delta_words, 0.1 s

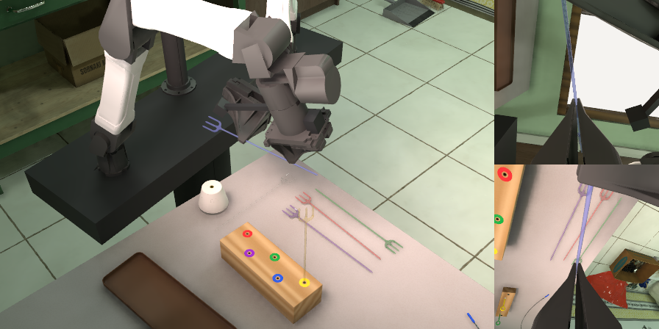R 55 676 770, 35 94 3, 46 -20 86, 2. L -27 665 816, -56 3 -83, 19 -97 -16, 2. Camera 874, -2 67 74, 100 3 0

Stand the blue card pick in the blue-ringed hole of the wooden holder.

R tipaway 0 open 13 L down 1 tipaway 0 close 2
